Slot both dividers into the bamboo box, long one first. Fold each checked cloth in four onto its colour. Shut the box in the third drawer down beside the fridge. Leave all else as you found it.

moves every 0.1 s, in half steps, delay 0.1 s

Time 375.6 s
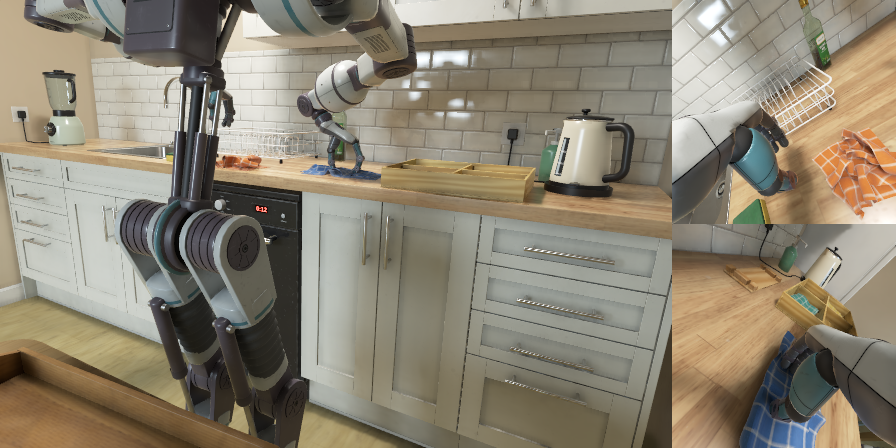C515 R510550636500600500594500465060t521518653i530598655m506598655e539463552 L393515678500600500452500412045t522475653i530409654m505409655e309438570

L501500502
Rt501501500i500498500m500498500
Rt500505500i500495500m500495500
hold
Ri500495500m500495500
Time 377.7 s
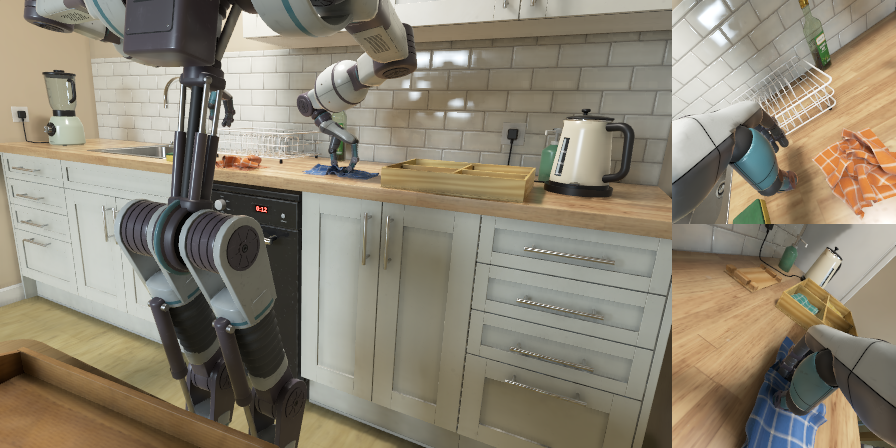C515 R509549636500600500594500465018t521533654i529573655m506570655e539463552 L393515678500600500452500412045t522475653i530409654m505409655e309438570

Ri500495500m500494499
Ri500494500m500494500
Ri500495500m500495500
Ri501494500m500496500
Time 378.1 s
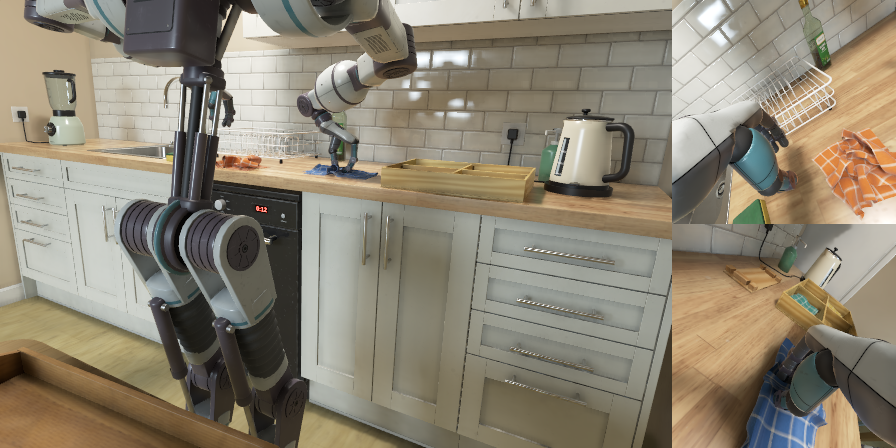C515 R510550636501600500594500465011t521533653i529566655m506562655e539463552 L394515678500600500452500412045t522475653i530409654m505409655e309438570

Ri501494499
Rt501507499i500497499m500498499
Rt502518496i499492496m500495497
Rt503527492i499486493m501492495
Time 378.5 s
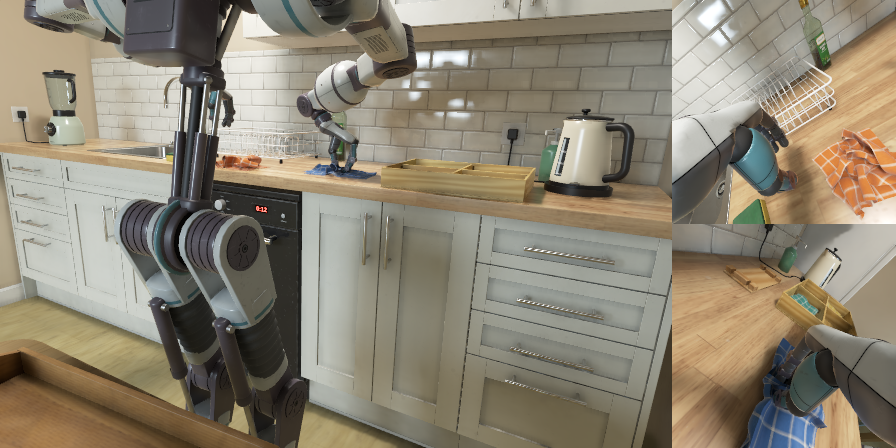C515 R510550636500600500594500465006t521535653i530562654m506560654e539463552 L393515678500600500452500412045t522475653i530409654m505409655e308438570

Rt503528491i499485493m501491495
hold
Ri499485493
Rt503526492i501483493
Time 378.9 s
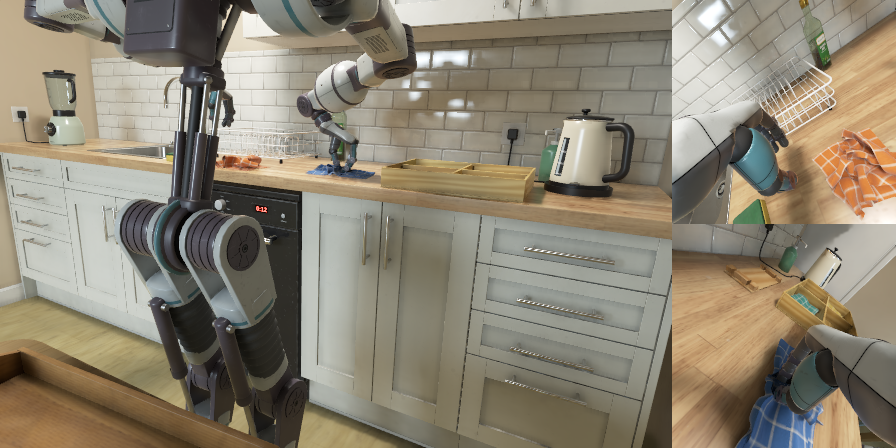C515 R510550636500600500594500465000t521540652i527561653m506560654e539463552 L393515678500600500452500412045t522475653i530409654m505409655e308438570

hold
Rt504527491
Ri503482493
hold
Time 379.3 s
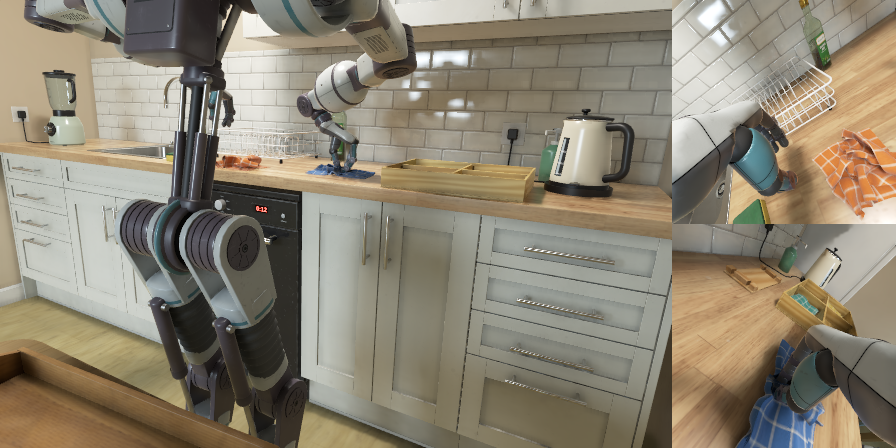C515 R510550636501600500594500465000t520540652i526560654m506559654e539463552 L393515678500600500452500412045t522475653i530409654m505409655e308438570

hold
Rt504529490i503483492
hold
hold
hold
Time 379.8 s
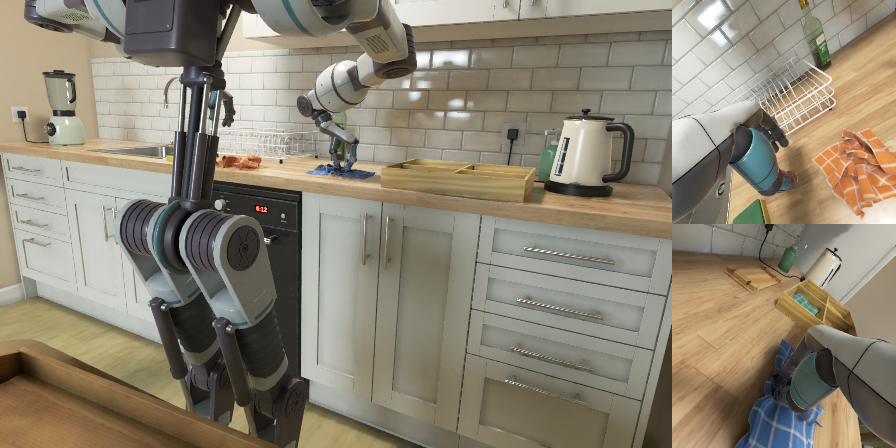C515 R510550636500600500594500465000t521539653i527560654m506559653e539463552 L393515678500600500452500412045t522475653i530409654m505409655e308438570

Ri501482492
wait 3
R500508500
R502502499
R503492501
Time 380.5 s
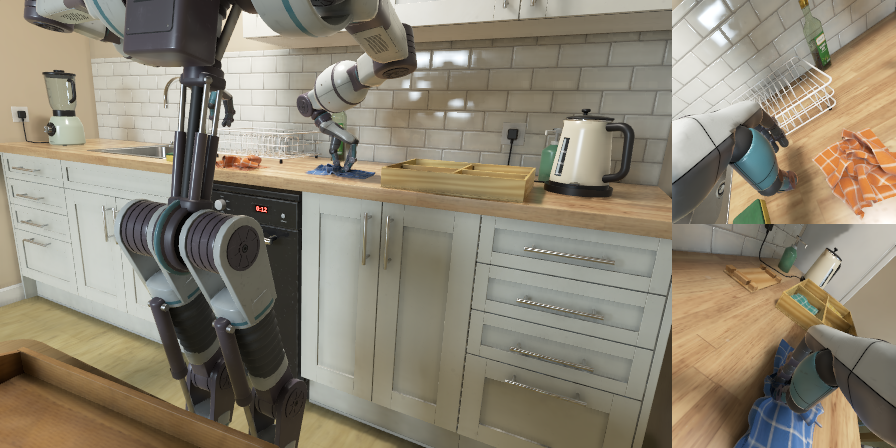C515 R510550636500600500594500465000t522539653i530559654m506559653e539463552 L393515678500600500452500412045t522475653i530409654m505409655e308438570

R503480501
R500472500
R500470500
R502470499
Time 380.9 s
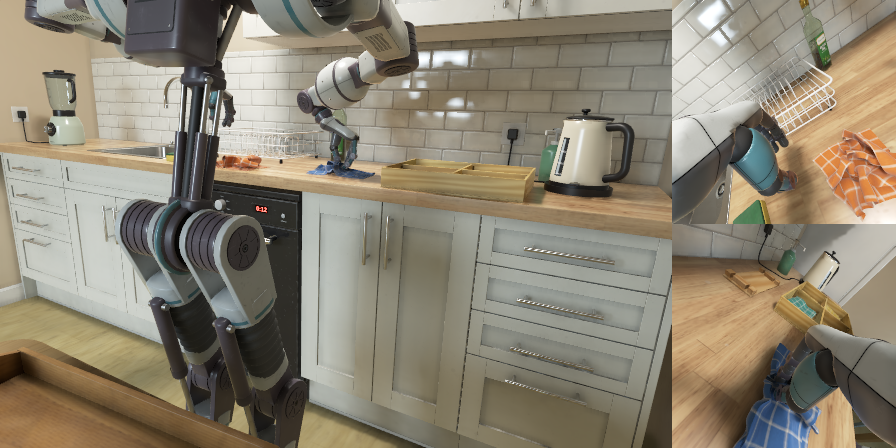C515 R510546636501600500594499465000t522539653i531559654m506559653e540461552 L394514679500600500452500412045t522475653i530409654m505409655e308438570

R503470501
R503472501
R502476499
R500482500
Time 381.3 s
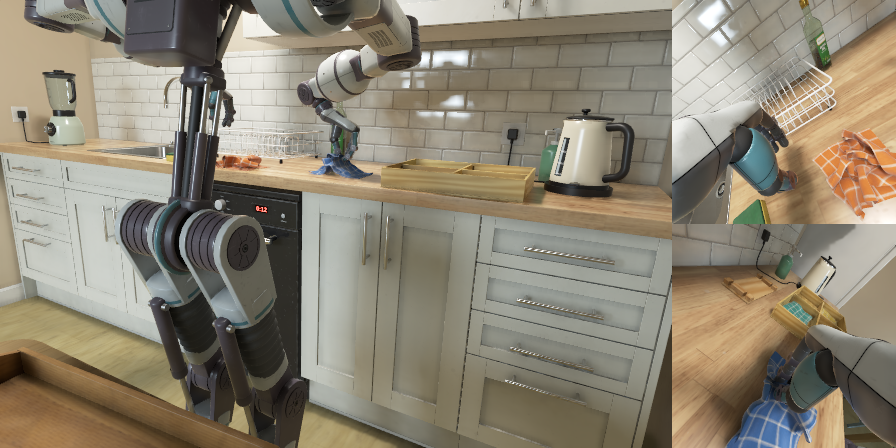C515 R510539636501600500594499465000t522539653i531559654m506559653e542458552 L394515678500600500452500412045t522475653i530409654m505409655e308438570

R500490500
R500496500
hold
hold
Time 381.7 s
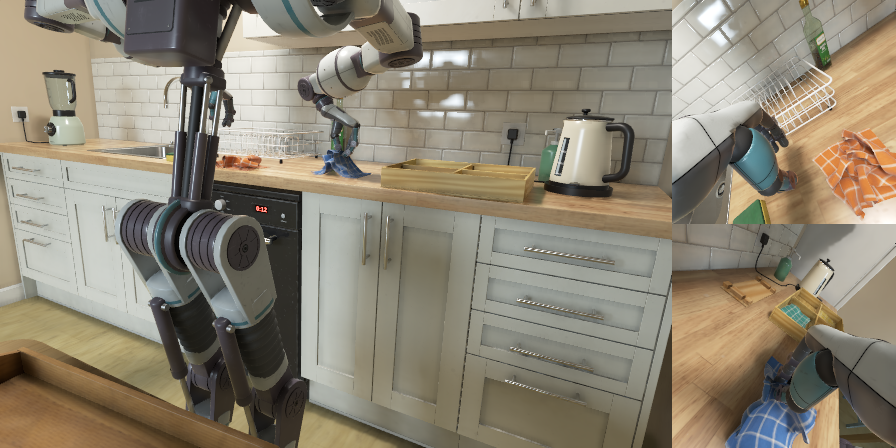C515 R511536636501600500594499465000t522539653i531559654m506559653e542456552 L394515678500600500452500412045t522475653i530409654m505409655e308438570

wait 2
R502492499499500498500
R506480499498502496500
R511462499497502495500e496456506
R514448497496504493500e491426509
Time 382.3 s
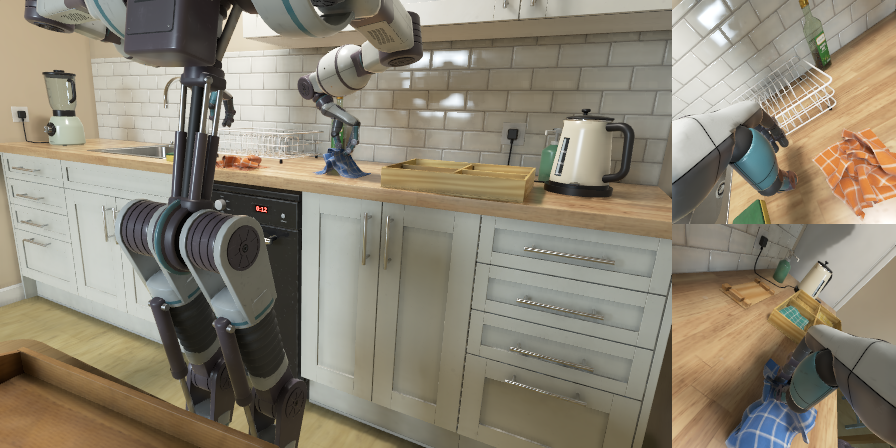C515 R511534636502600499593498464000t522539653i531559654m506559653e542455552 L394515678500600500452500412045t522475653i530409654m505409655e308438570

R517438498495504491500e488420508
R519438497495504491500e488432506
R524444494495504489500e490440503
R532444493495506489500e496448500
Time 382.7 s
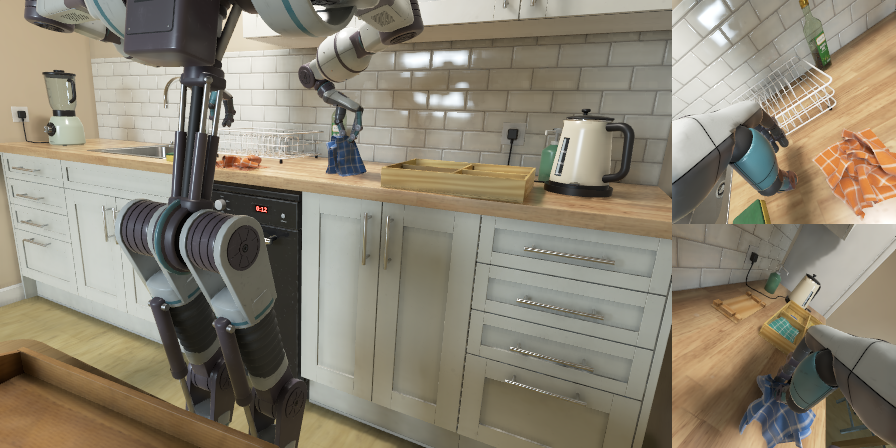C515 R516520635509599496592490462000t522539653i531559654m506559653e540436554 L393515678500600500452500412045t522475653i530409654m505409655e308438570

R540456491493506490500e500456496
R548466489493504490500e502452495
R554470486495504489500e507460492
R559474483495506489500e517476489
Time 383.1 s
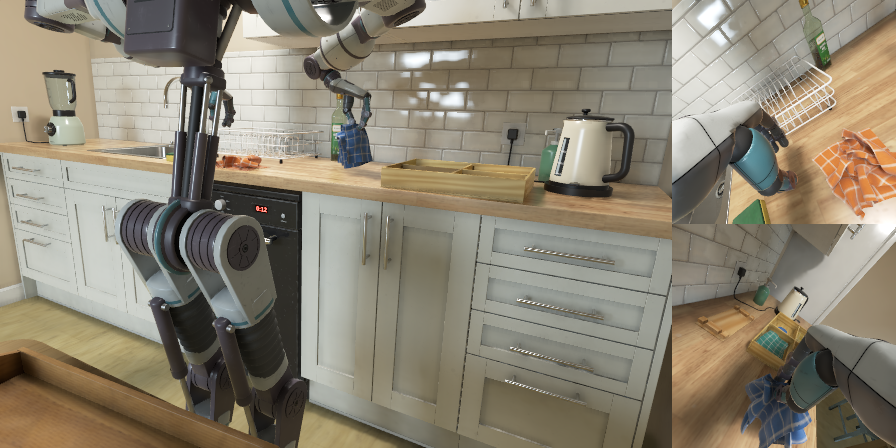C515 R525511633517598492589481459000t522540653i531560654m506559653e541427552 L394515678500600500452500412045t522475653i530409654m505409655e308438570

R561478482495506489500e520484487
R561482482495504489500e521488489
R559478483495504489500e520484487
R561480482495504491500e522486486
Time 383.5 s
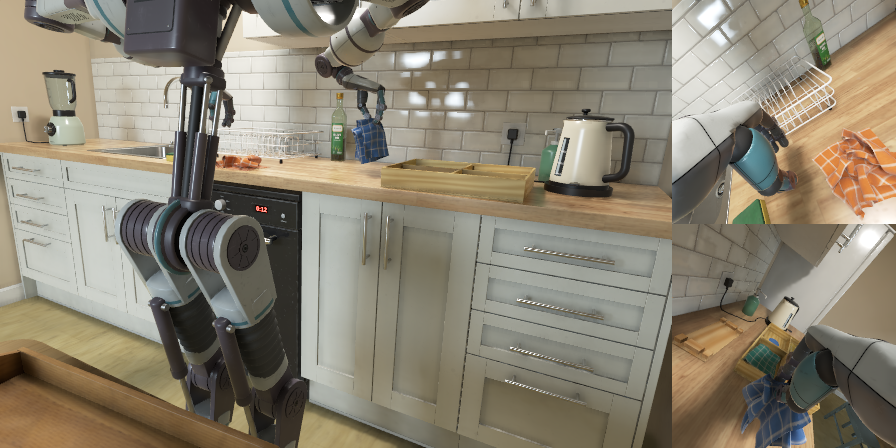C515 R537506629523597488586474457000t522540653i531560654m506559654e545424550 L394515678500600500452500412045t522475653i530409654m505409655e308438570

R562486480495504491500e526488485
R561488478496504493500e528486484
R561494475497502495500e534488478
R561492475498500496500e537488476
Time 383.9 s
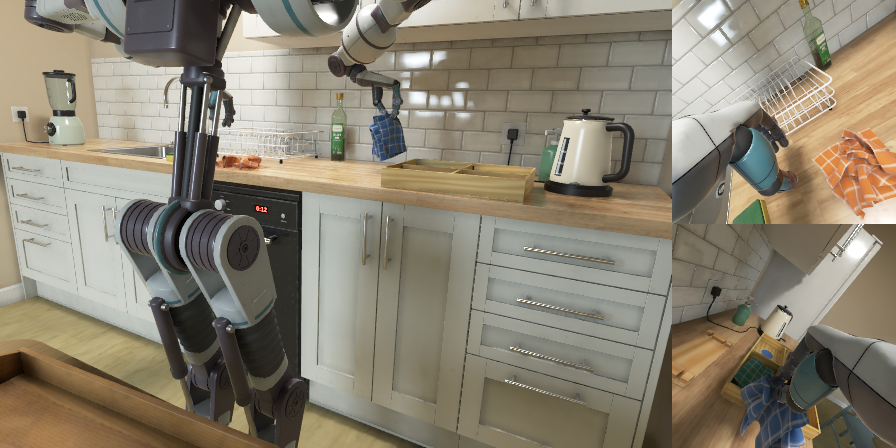C515 R551503625529595484583467455000t522540653i531560654m506559654e550421547 L393515678500600500452500412045t522475653i530409654m505409655e308438570

R562496473e540490473
R561504471e542494472
R562502473e541490470
R562502473e541490470
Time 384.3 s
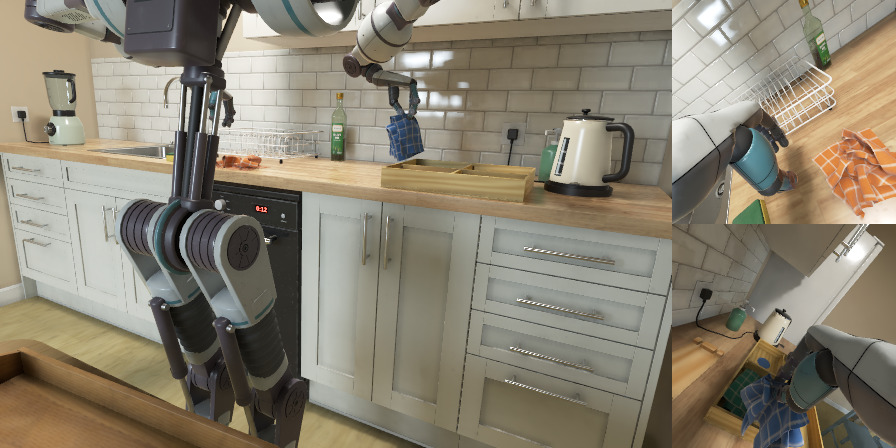C515 R564502619530594484583466455000t522540653i531560654m506559654e559419541 L394515678500600500452500412045t522475653i530409654m505409655e309438570

R561502471e540492468
R561500471e539492467
R561498471500502500500e537492467
R561504471e535496468
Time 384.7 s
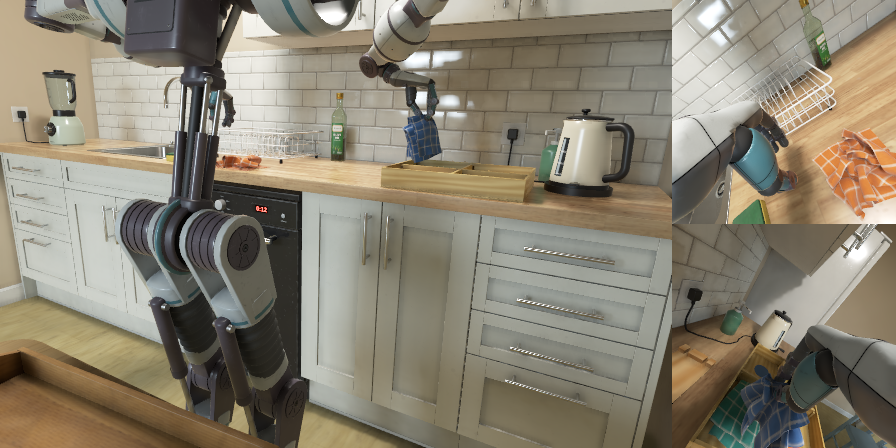C515 R578502613530594484583466455000t522540653i531560654m506559654e568417534 L394515679500600500452500412045t522475653i530409654m505409655e308438570

R560504472e534496469
R555498476e529492469
R542500481
R525500487
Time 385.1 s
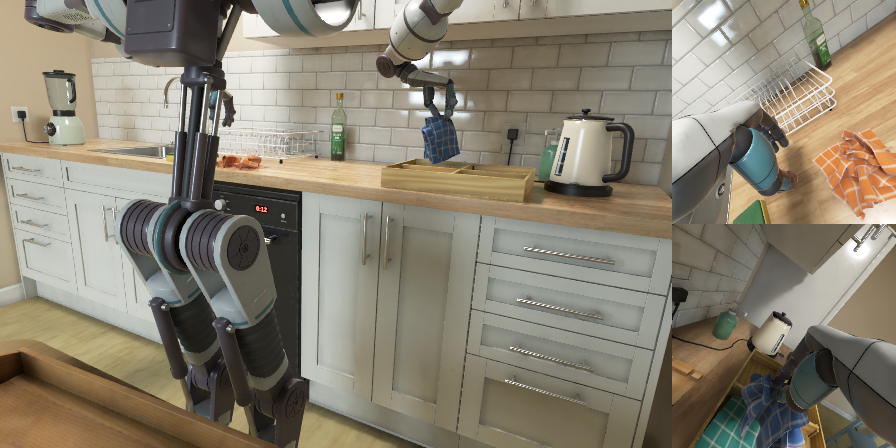C515 R591503607530594483582466455000t522540653i531560654m506559654e575416527 L394515679500600500452500412045t522475653i530409654m505409655e308438570

R511498495
hold
R500502500
hold
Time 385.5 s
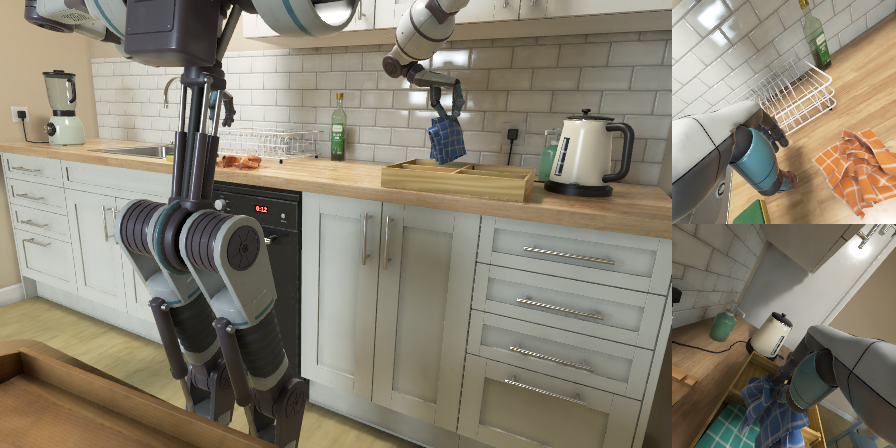C515 R594503606530594483582466455000t522540653i531560654m506559654e577416525 L394515678500600500452500412045t522475653i530409654m505409655e308438570

hold
hold
hold
R500500500
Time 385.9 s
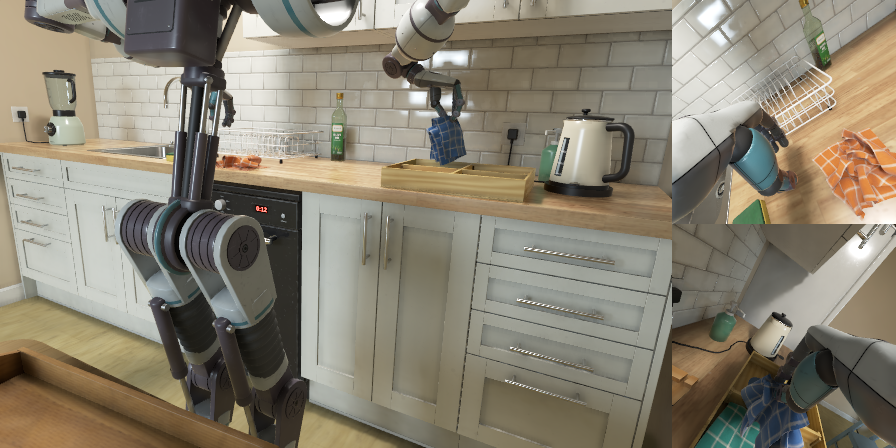C515 R594503606530594483582466455000t522540653i531560654m506559654e577416525 L394515678500600500452500412045t522475653i530409654m505409655e308438570

hold
hold
hold
hold
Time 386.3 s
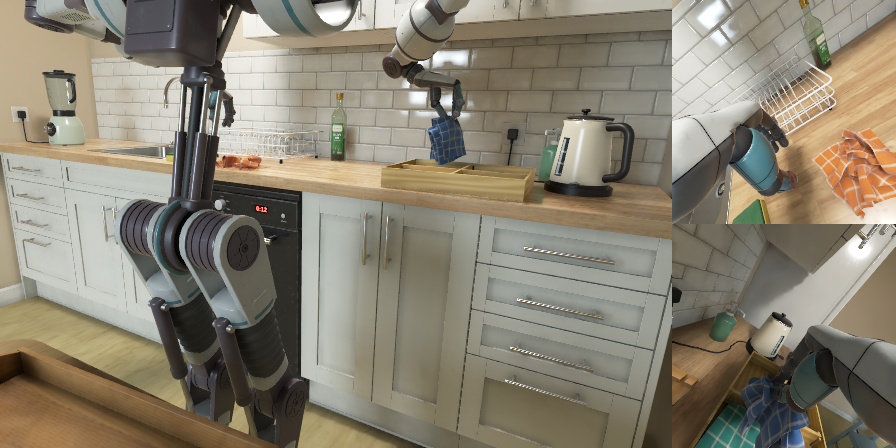C515 R594503606530594483582466455000t522540653i531560654m506559654e577416525 L394515678500600500452500412045t522475653i530409654m505409655e308438570

hold
hold
hold
hold
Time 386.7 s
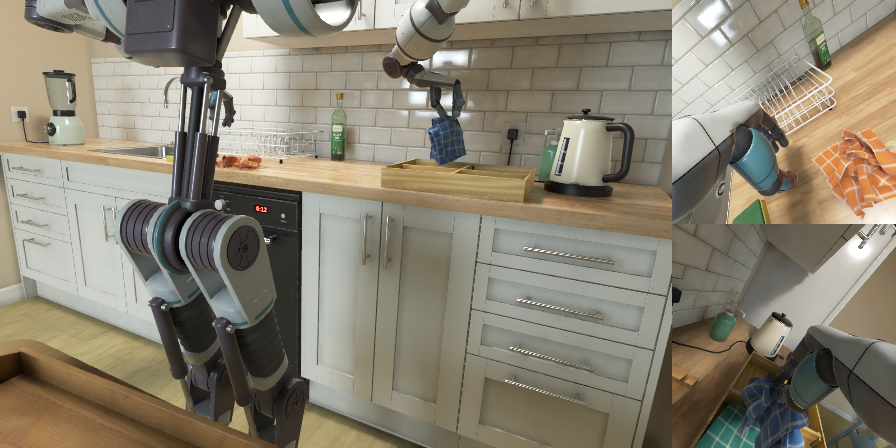C515 R594503606530594483582466455000t522540653i531560654m506559654e577416525 L394515678500600500452500412045t522475653i530409654m505409655e308438570

hold
hold
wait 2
R500504500501500502500
R500512500503500505500
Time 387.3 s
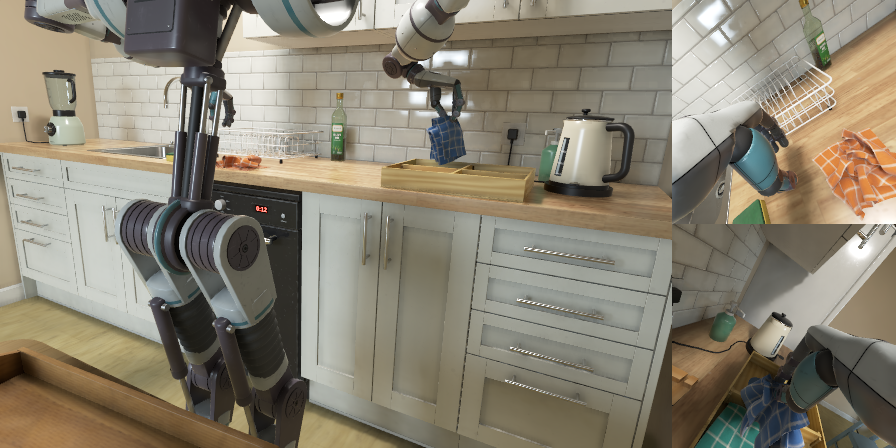C515 R594503606530594483582466455000t522540653i531560654m506559654e577416525 L394515678500600500452500412045t522475653i530409654m505409655e308438570

R500522500505500509500
R500530500506500512500
R502536499508500516500
R504536498510500515500e520514481
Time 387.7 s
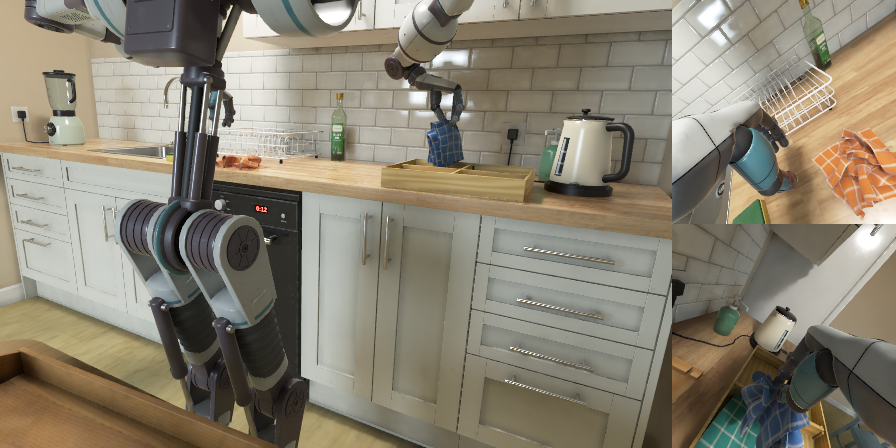C515 R594507606524596486584472454000t522540653i531560654m506559654e580418524 L393515678500600500452500412045t522475653i530409654m505409655e308438570

R512528494508500512500e520508478
R520520490507500510500e523506475
R526518485505500511500e526508471
R534510483505500509500e525502469
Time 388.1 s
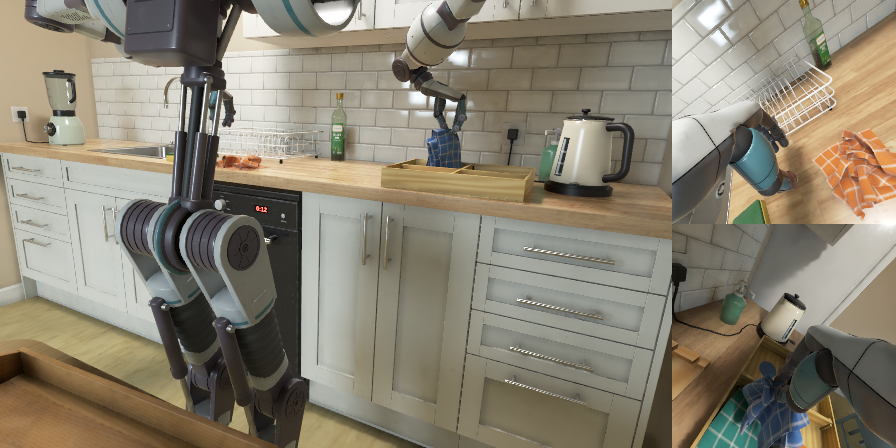C515 R596515605514599492586484452000t522540653i531560654m506559654e585421518 L393515678500600500452500412045t522475653i530409654m505409655e308438570

R536508482504498507500
R536512482503500505500
R536510482503500505500
R537510484505500504500
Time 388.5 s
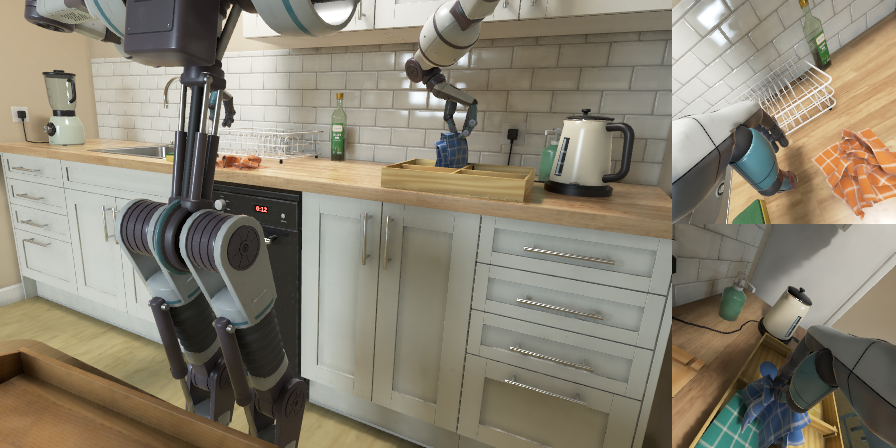C515 R603516601509599494587489452000t522540653i531560654m506559654e589422513 L394515678500600500452500412045t522475653i530409654m505409655e309438570

R537512484505500504500
R536512482502500504500
R535512484502500504500e514502479
R533516485503500505500e512504480
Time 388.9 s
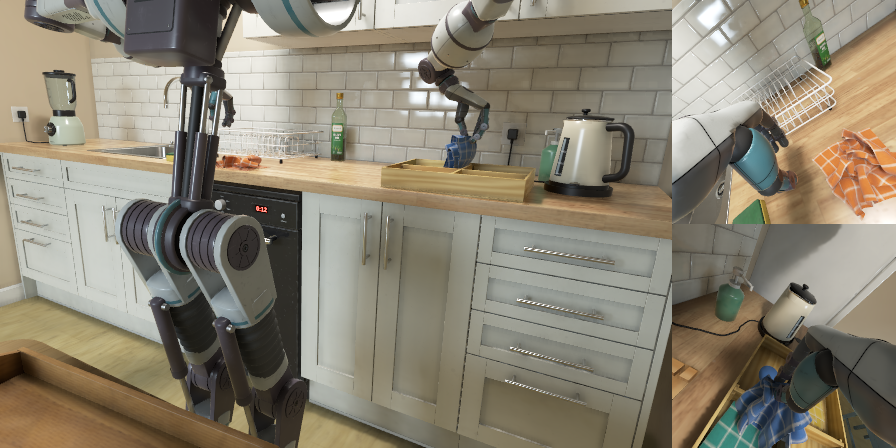C515 R611519598506600496588493452000t522540653i531560654m506559654e594424507 L394515678500600500452500412045t522475653i530409654m505409655e309438570

R533516485503500505500e514508479
R533518485504500503500e514510479
R532522484504500503500e515512481
R533520485503500505500e514512479
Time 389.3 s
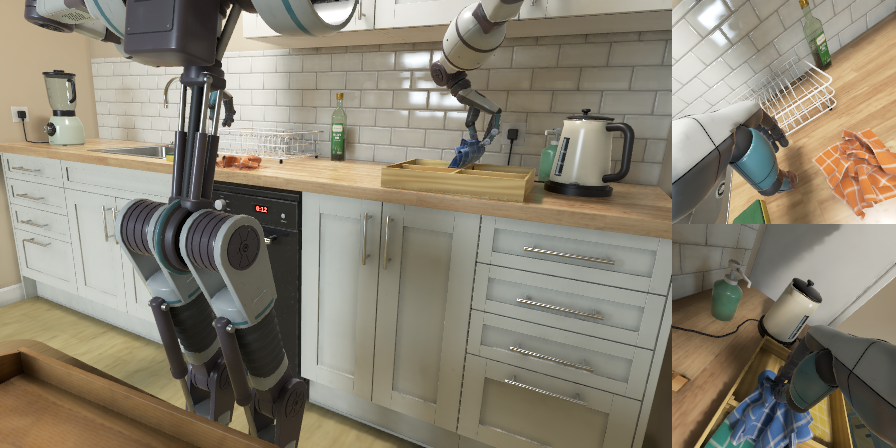C515 R618522595503600498588497452000t522540653i531559654m506559654e596425503 L393515678500600500452500412045t522475653i530409654m505409655e309438570

R533520485503500505500e512512480
R529522487505500504500
R529524487505500504500
R528522488503500505500
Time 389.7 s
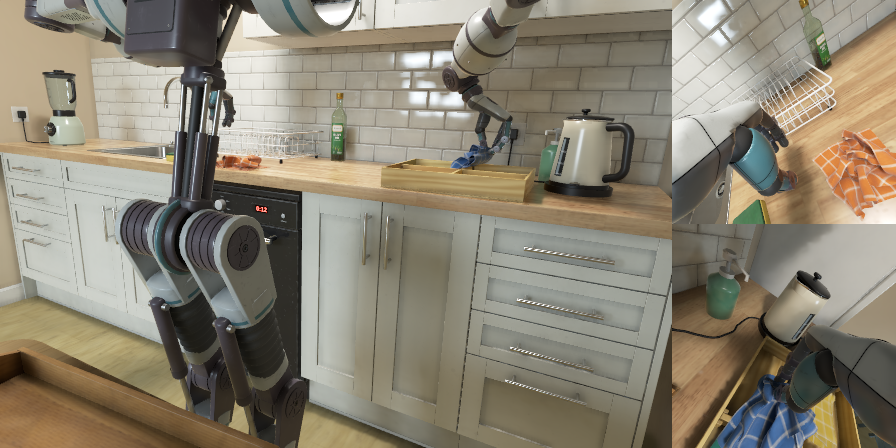C515 R625527592499600500588501452000t522540653i531559654m506559653e599428499 L394515678500600500452500412045t522475653i530409654m505409655e308438570

R520516492503500505500
R513510495
hold
hold
